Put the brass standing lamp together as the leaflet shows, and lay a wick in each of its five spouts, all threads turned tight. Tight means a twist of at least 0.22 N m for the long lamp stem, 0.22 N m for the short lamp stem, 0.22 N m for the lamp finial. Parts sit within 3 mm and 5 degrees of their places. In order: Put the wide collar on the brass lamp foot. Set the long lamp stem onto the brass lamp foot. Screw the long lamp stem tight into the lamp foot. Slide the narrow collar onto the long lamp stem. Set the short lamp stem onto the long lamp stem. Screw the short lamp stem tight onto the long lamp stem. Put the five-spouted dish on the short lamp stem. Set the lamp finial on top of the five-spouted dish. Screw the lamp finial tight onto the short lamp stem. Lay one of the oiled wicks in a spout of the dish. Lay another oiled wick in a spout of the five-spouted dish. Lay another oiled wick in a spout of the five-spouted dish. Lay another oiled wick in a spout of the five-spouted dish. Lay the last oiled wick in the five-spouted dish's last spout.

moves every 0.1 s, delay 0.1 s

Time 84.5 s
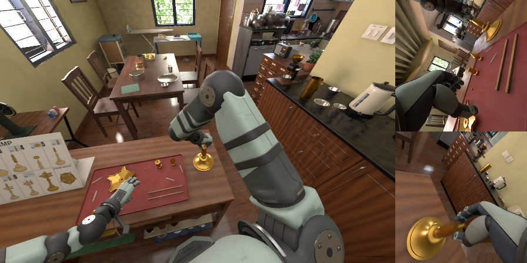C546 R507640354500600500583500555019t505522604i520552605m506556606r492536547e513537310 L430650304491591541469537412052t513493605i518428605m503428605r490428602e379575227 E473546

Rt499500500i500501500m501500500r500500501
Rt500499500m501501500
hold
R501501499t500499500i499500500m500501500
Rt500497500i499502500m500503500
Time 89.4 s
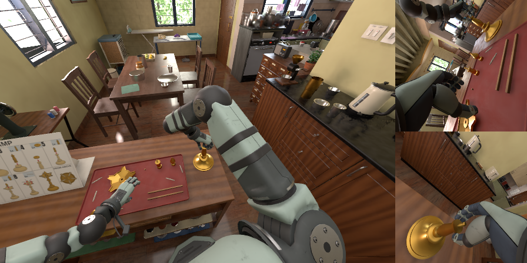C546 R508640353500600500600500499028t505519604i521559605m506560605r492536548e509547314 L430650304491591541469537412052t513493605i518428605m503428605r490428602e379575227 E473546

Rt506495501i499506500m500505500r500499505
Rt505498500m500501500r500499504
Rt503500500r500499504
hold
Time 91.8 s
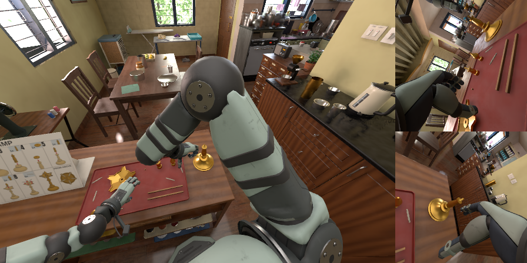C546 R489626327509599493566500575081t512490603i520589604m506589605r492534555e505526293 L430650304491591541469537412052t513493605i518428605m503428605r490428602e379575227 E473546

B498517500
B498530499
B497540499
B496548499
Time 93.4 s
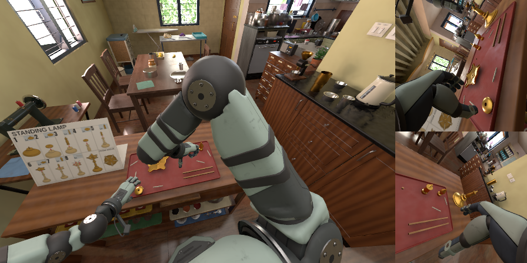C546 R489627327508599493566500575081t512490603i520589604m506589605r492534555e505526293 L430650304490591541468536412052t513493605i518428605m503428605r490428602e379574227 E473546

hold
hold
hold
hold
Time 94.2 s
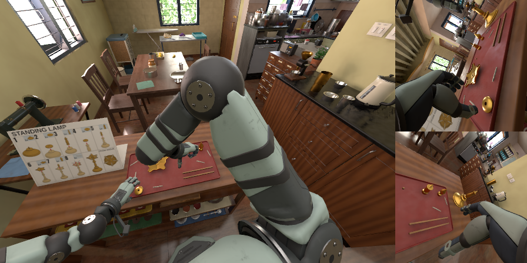C546 R489626327509599493563500578081t512490603i520589604m506589605r492534555e506526292 L430650304491591541469537412052t513493605i518428605m503428605r490428602e379575227 E473546

R500497494499472498500
R501497494499466497500
R500497494499464497500
R499498495499464496500
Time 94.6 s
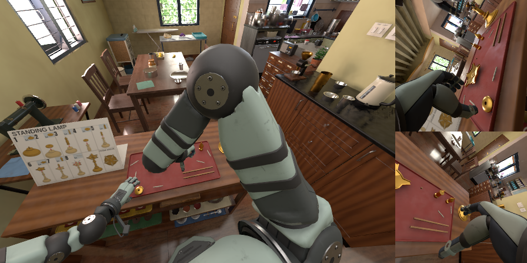C546 R488625325516599497521499598081t512490603i520589604m506589605r492534555e509521289 L430650304491591541469537412052t513493605i518428605m503428605r490428602e379575227 E473546

R495498495499463496500
R491499495500463496500
R487500494501463496500
R484502494502463496500
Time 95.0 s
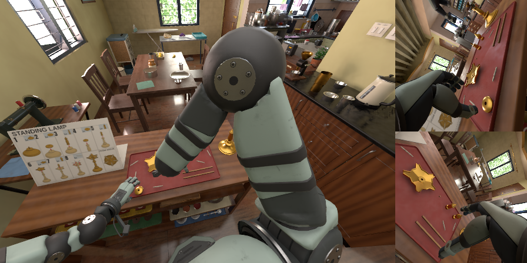C546 R484625323521597507467500595081t512490603i520589604m506589605r492534555e514517288 L430650304491591541469537412052t513493605i518428605m503428605r490428602e379575227 E473546

R481504494502463496500e510503515
R477507493503463496500e509507520
R472510491504463497500e504511521
R467514490504463497500e500515521
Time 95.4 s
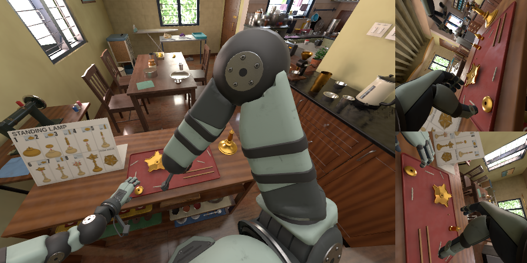C546 R476627321519596520428500569081t512490603i520589604m506589605r492534555e517519293 L430650304491591541469537412052t513493605i518428605m503428605r490428602e379575227 E473546

R462517488504464497500e494520522
R457521486505465498500
R452525485505466499500
R449529485505468499500
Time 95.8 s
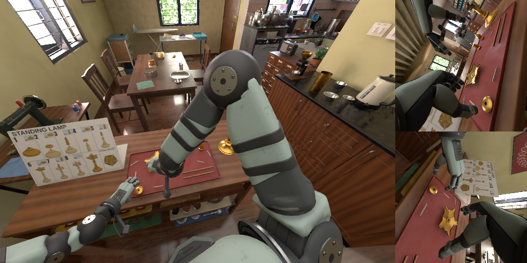C546 R455637315506594535402500518081t512490603i520589604m506589605r492534555e512529303 L430650304491591541469537412052t513493605i518428605m503428605r490428602e379575227 E473546

R448531486505470500500
R448532487504473500500
R450532488503476501500
R453534485502479501500i502512496e477549509 Lm503494500
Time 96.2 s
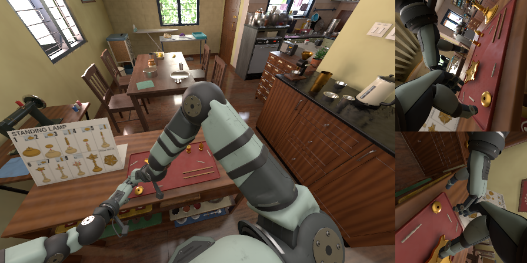C546 R435649312492591541402500480078t512490603i518574608m502586606r492534555e502544307 L426653303489591539473535410047t513493605i518430605m499437605r488434603e379576226 E473546

R466536485501486500500i503520495m503505499e481546507 Lm505490500r501494499
R509493501500504499500i503525493m506503499e500491495 L506496501501502501500m507488500
Ri503529492m508501499e500475487 L512488504502504502500i499498500m508486500r501489499
R507491497i503532489m508498500 Lm508485500r501489499
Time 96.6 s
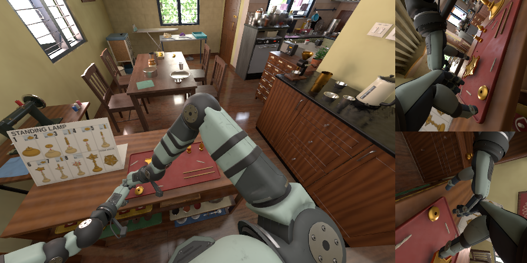C546 R434651313487591540403496476081t512490603i520578607m503591604r492534555e503547309 L424654302490592539477536409051t513493605i519428605m500430605r489431602e378577223 E473546

Ri502526489 Li498499500m508491500r501491499
Ri502524489m505499501 Lm508491500r501491499
R500496497i501524488 L507498503m508492500
R510490502i501525488 Li499499500
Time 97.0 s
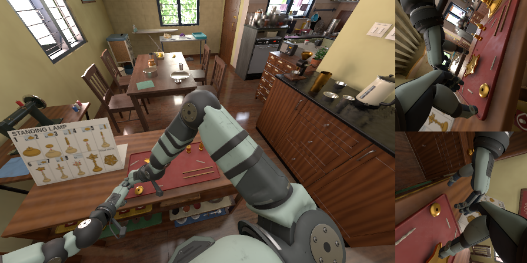C546 R435651314490590541403499477081t512490603i521585606m506590605r492534555e503546309 L423654302488591539477535409053t513493605i518428605m502428605r490426602e379577224 E473546

R519485506i500525487 Lm508493500
R525483509 Lr499502500
R534486511496502504500m499500500 Li501501500m505495501r499505501
R547493512492507508500i501505496m498500500 Lm501499501r499505501
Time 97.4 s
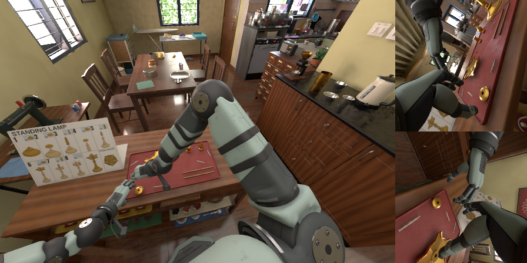C546 R442646318489591541403498477081t512490603i520606595m509590605r492534555e508542311 L425654302489591539475536410056t513493605i517427605m509422605r490423601e378577225 E473546

R557500513490512512500i500490506m497500500 L502501501499504503500t500505500i500495500m497499500r500498501
R562505512489514514500i499483510 L503502503498511506500t500509500i500491500m495497500r500493500
R563510510490517514500i499484509 L503504505497519509500t500512500i500490500m495494500r500490500
R559513509493520513500e571542522 L502506506497527512500t500512499i500490500m497492500r500491500
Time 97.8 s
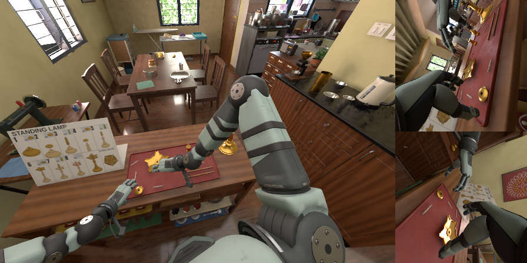C546 R465646323479593531402479496081t512490603i520597601m506590605r492534555e532544322 L425655303488591539463532413067t513500605i518421606m505419605r490421602e379575226 E473546

R550513507495519511500i500495502e562544513 L501508506496531514500t500509498i500492499m499492500r500491500
R537511505497515509500 L501508507496533514500i500494499
R523507503498509505500 L501508507496533514500
R510503501499504502500 L501508507496532515500
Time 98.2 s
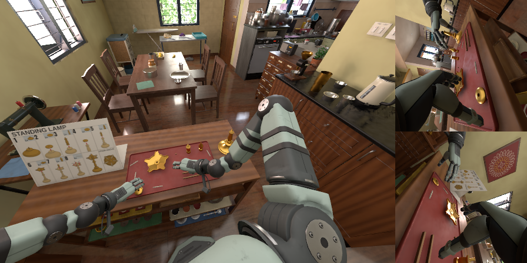C546 R483651327473591530409465522081t512490603i520589604m506590605r492534555e557561328 L425658306487591540423516439081t513510603i518411604m504411606r489411602e381568233 E473546

R501500499 L501507506496527513500r500499500
L501504504497520509500
L501502502498511505500
hold
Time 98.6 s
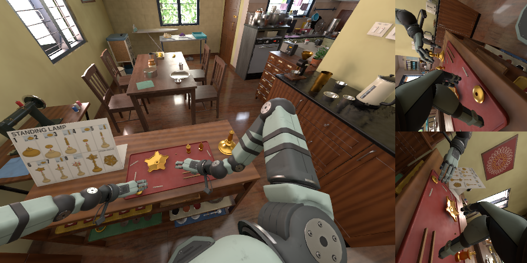C546 R484651327472591530409465524081t512490603i520589604m506590605r492534555e560563327 L426661309486591540405499470081t513511603i518411604m504410606r489410602e388562244 E473546

L501499499500501500500
hold
hold
L500500499
hold
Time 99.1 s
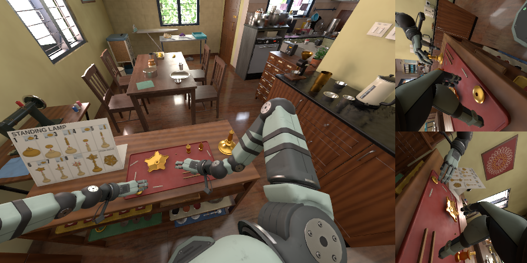C546 R484651327472591530409465524081t512490603i520589604m506590605r492534555e560563328 L426661309487591540404499471081t513511603i518411604m504410606r489410602e388562245 E473546

hold
L500499498
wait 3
Lm500501500
Li498500500m500515499r500507501
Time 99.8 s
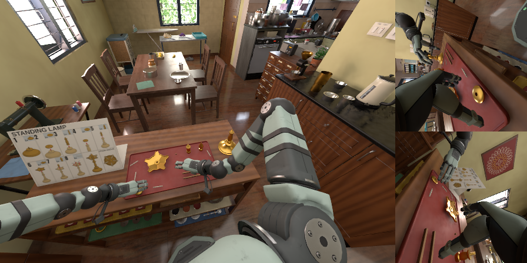C546 R484651327472591530409465524081t512490603i520589604m506590605r492534555e560563328 L426661309487591540404499471081t513511603i518411604m504411606r489410602e388562244 E473546

Li496500499m500538488r500530497
Li496500499m501548467r501553476
Li497499499m501535461r502546456
Lm501515470r501524460
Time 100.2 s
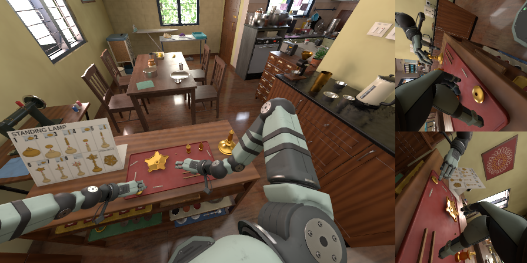C546 R484651327472591530409465524081t512490603i520589604m506590605r492534555e560563328 L426661309487591540404499471061t513511603i514414605m504460576r491462580e388562244 E473546

Lr501505478
Lr501501493
Lr500500496
hold
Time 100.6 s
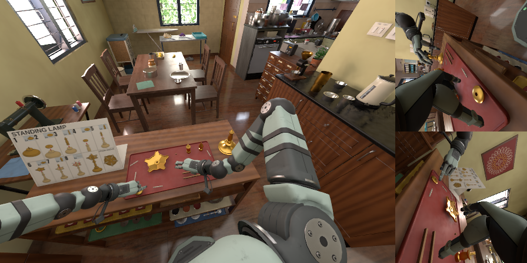C546 R484651327472591530409465524081t512490603i520589604m506590605r492534555e560563328 L426661309487591540404499471059t513511603i513414605m505463563r491467556e388562244 E473546

hold
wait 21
L501503501t500492502i500504501
L501507504t500488502i500507501
L500509505t500486501i500509500
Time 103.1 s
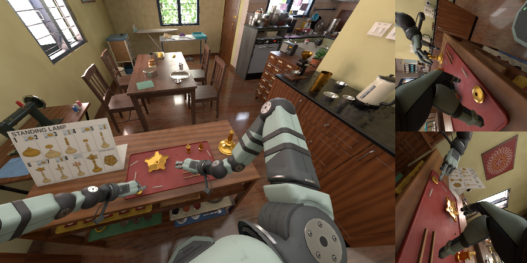C546 R484651327472591530409465524081t512490603i520589604m506590605r492534555e560563328 L426662310487591540404499471054t513507604i513417606m505464563r491467556e388563246 E473546

L500509503t500489500i500507499
L500509502t500497499e500511503
L501509501t500498500i500499499
L500509500t500499500i500501500
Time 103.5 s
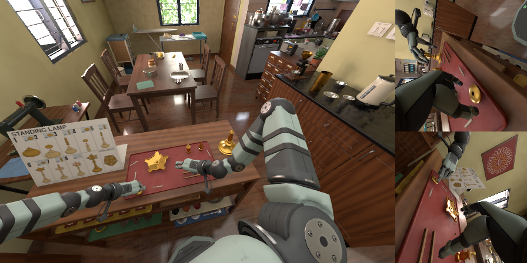C546 R484651327472591530409465524081t512490603i520589604m506590605r492534555e560563328 L426666311487591540404499471038t513495604i513426606m505464563r491467556e388566247 E473546

L500510499t500494500i500504500m500500499
L500510499t500499500i500502500
L500510499t500497500i500503500
Lt499502500i499499500
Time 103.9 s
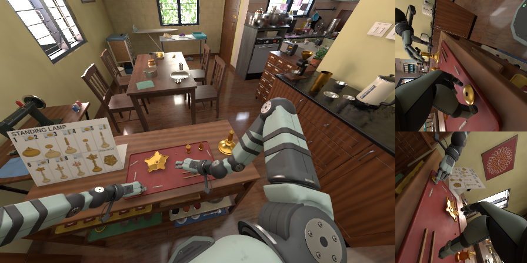C546 R484651327472591530409465524081t512490603i520589604m506590605r492534555e560563328 L426671311487591540404499471034t513492604i513428605m505463562r491467556e389570249 E473546

L500502498t500502500
Lt500498500i500504500
Lt500495500i500505500
Li501505500
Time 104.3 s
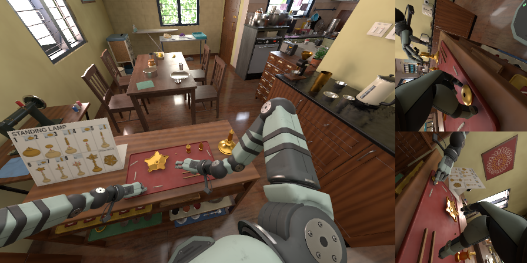C546 R484651327472591530409465524081t512490603i520589604m506590605r492534555e560563328 L426671312487590541404499471034t513493604i512429605m505464562r491467556e389571249 E473546

Lt500495500i501505500
Lt500496500i501505500
Lt500496500i501505500
Lt500502500i501505500
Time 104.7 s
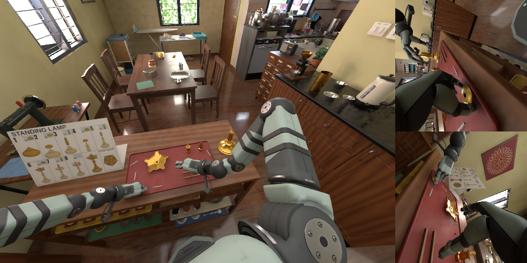C546 R484651327472591530409465524081t512490603i520589604m506590605r492534555e560563328 L426671312487590541404499471027t513487605i512432605m505464562r491467556e389571249 E473546

L499502498i501505500
Li501505500
Li501505500
Li501505500m500500501
Li501505500
hold
Li501505500
hold
Li501505500
Li501505500
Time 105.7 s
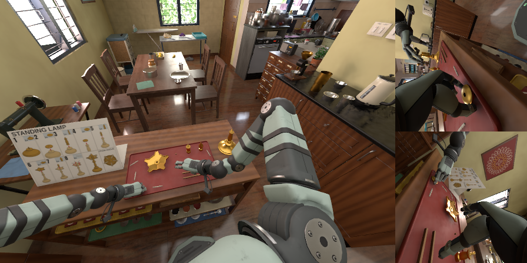C546 R484651327472591530409465524081t512490603i520589604m506590605r492534555e560563328 L427671312487590541404500471027t513489605i512436606m505464563r491467556e389571249 E473546

Li500506500
hold
Li501506500
Li501507500
hold
Li501508500
Li501509499
Li501510499
Lt500496500i501507499
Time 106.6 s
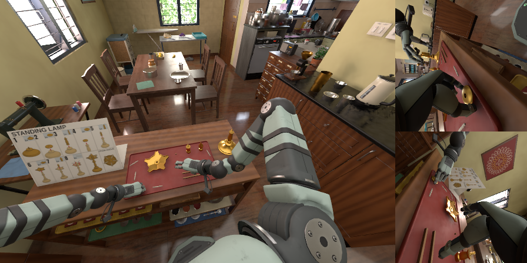C546 R484651327472591530409465524081t512490603i520589604m506590605r492534555e560563328 L427671312487590541404500471025t513490605i512440606m505464563r491467556e388571249 E473546

Lt501490499i502511497m500500498r500499498
Lt501485498i503515496m500500497r500500497
L498500498t501485498i503516496
L498495497m500500497r500500498
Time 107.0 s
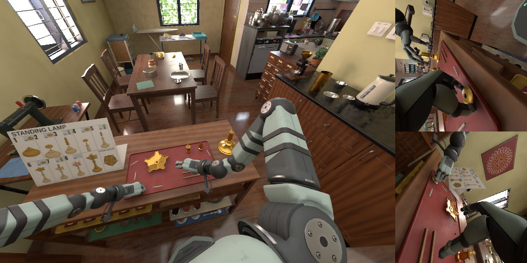C546 R484651327472591530409465524081t512490603i520589604m506590605r492534555e560563328 L427671312487590541404500471023t513488604i512442606m505464561r491466554e389571249 E473546

L499490498r500500498
L500485499t500490499i501511497m500500497r500500498
L501482499t500493499i500508498r500500498
L501480499t500492499m500500497r500499498
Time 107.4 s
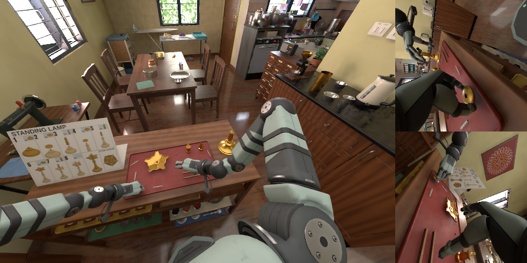C546 R484651327472591530409465524081t512490603i520589604m506590605r492534555e561563328 L426667311487591540404499471023t513489605i513442606m505464557r491466551e389566247 E473546

L501483499t501490499i501509498
L500491499t501488499i501511498r500499498
Lt501487499i502512497m500499498
Lt501486498i502513496r500499498
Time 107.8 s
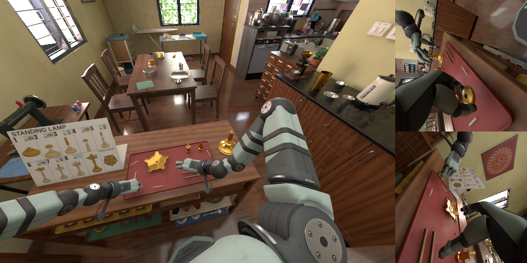C546 R484651327472591530409465524081t512490603i520589604m506590605r492534555e560563328 L426661311487591540404499471023t513489605i512442606m505464555r491465549e388563246 E473546

Lt501485498i502515496
L501493499r500499499
L501484498
L502472495
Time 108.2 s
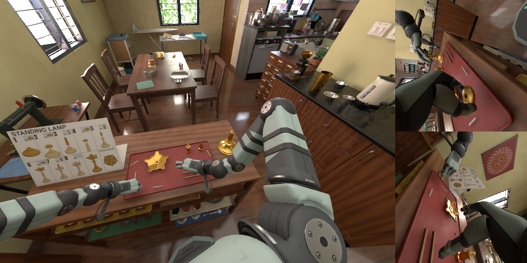C546 R484651327472591530409465524081t512490603i520589604m506590605r492534555e560563327 L426661311487591540404499471023t513489605i512443606m505463553r491464547e388562246 E473546

L504462489499499501500e498474482
L506456485
L506454484498499500500
L505461486498499500500
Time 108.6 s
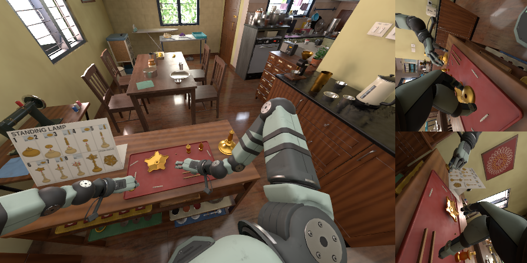C546 R484651327472591530409465524081t512490603i520589604m506590605r492534555e560563328 L428644307485591539405497470023t513489605i512443606m505463553r491464547e388548235 E473546

L504472490
L502484494499499500500
L501493497
hold
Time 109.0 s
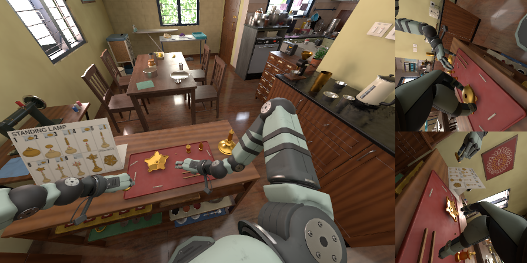C546 R484651327472591530409465524081t512490603i520589604m506590605r492534555e560563328 L429634303485591537405497469023t513489605i512443606m505463553r491464547e389543231 E473546

hold
hold
B501498498
B502490491
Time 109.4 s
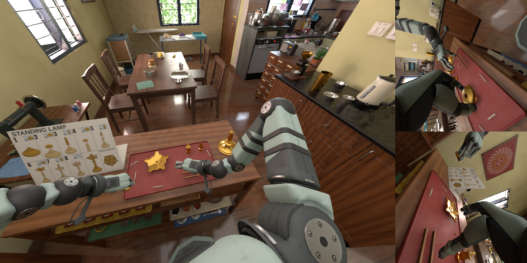C546 R484651327472591530409465524081t512490603i520589604m506590605r492534555e561563328 L429634303485592537405497469023t513489605i512443606m505463553r491464547e389543231 E473546

B504480480
B506469470
B508459461
B509450453
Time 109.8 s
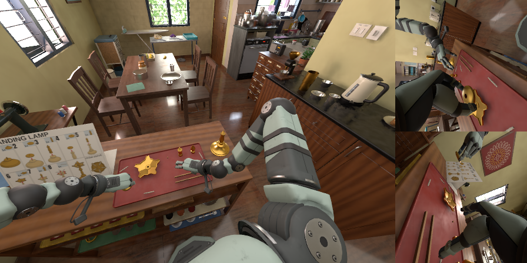C546 R485651328473591530409465524081t512490603i520589604m506590605r492534555e559563328 L430634304485592537405498469023t513489605i512443606m505463553r491464547e389543229 E473546

B510445446
B511440441
B511437439
B511436439
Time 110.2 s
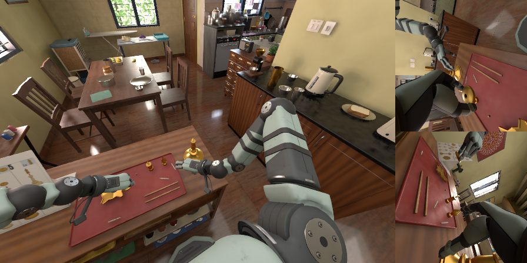C546 R485651327472591530409465524081t512490603i520589604m506590605r492534555e556563326 L429634303485592537405497469023t513489605i512443606m505463553r491464547e387543226 E473546

B510437439
B510440442
B510445447
B509452453
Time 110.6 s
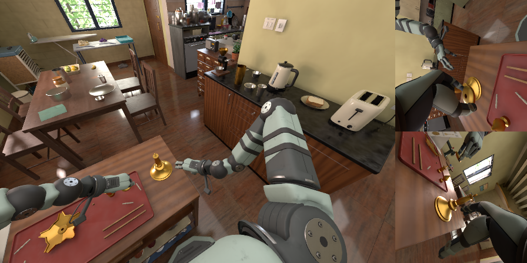C546 R484651326472591530409465524081t512490603i520589604m506590605r492534555e555563326 L429634303485592537405497469023t513489605i512443606m505463553r491464547e386542225 E473546

B507460461
B506469470
B504480480
B502491490
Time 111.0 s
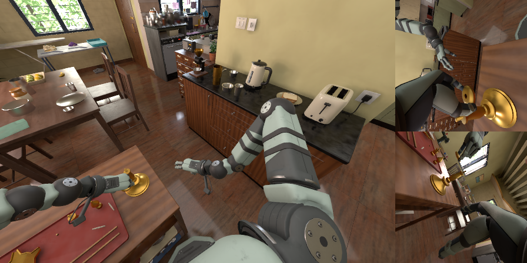C546 R484651326472591530410465524081t512490603i520589604m506590605r492534555e557563326 L428634303485592537405497469023t513489605i512443606m505463553r491464547e386543228 E473546

hold
hold
Lt499485498m500499499
hold
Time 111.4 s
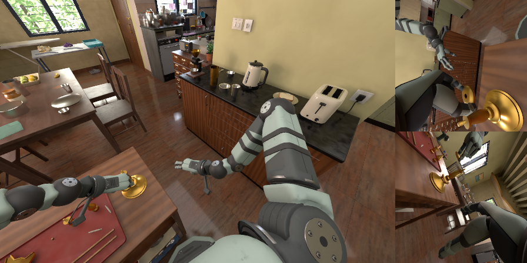C546 R484651327472591530409465523081t512490603i520589604m506590605r492534555e561563328 L429634303485592537405497469023t513489605i512443606m505463553r491464547e389543231 E473546

hold
hold
hold
hold
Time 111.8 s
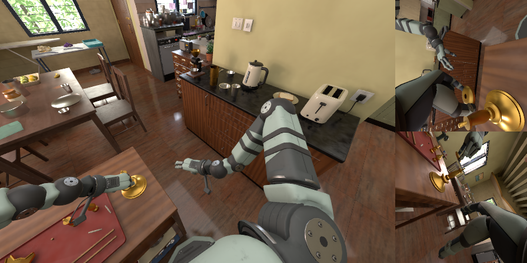C546 R484651327472591530409465524081t512490603i520589604m506590605r492534555e560563327 L429634303485592537405497469024t512489605i512443606m505462552r491464547e388543231 E473546

Lt502485498
E512500
E538500
E571500
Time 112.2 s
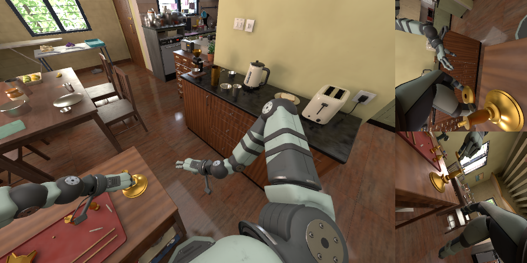C546 R489651327474591531411465528081t512490603i520589604m506590605r492534555e565563325 L433634306487592538404497473024t513489605i512443606m505462552r491464547e389543236 E475546

E604500
E629501
E642501
E641501
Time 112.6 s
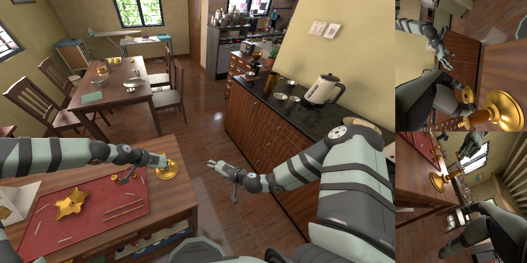C546 R536651321492591540434465566081t512490603i520589604m506590605r492534555e602563283 L477634329506592540402497522024t513489605i512443606m505462552r491464547e405543287 E503546

E627500
E599500
E563500
hold
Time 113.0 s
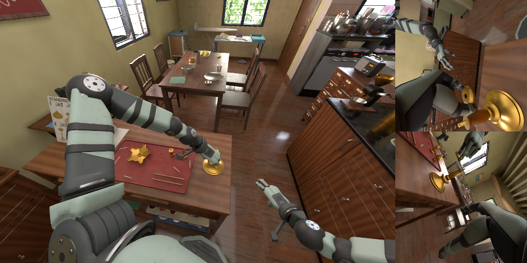C546 R572651296509591540469465588081t512490603i520589604m506590605r492534555e615563234 L522634329522592533421497561024t513489605i512443606m505462552r491464547e439543321 E528546

hold
hold
hold
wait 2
L500489501
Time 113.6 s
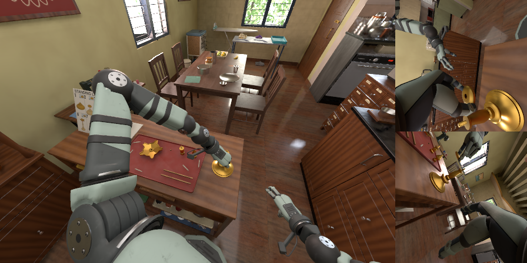C546 R577651291512591539475465590081t512490603i520589604m506590605r492534555e616563225 L529634327525592532426497567024t513489605i512443606m505462552r491464547e446543326 E533546

L502479506
L508477521500499500500
L514480534
L516486539500499501500
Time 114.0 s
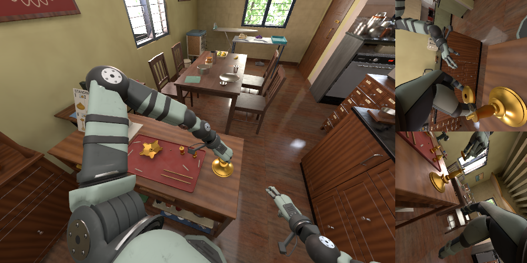C546 R577651291512591539475465590081t512490603i520589604m506590605r492534555e616563225 L531627331525592532425497566024t513489605i512443606m505462552r491464547e446540324 E533546

L514492535500499501500
L508504521
L502513507
L499511500
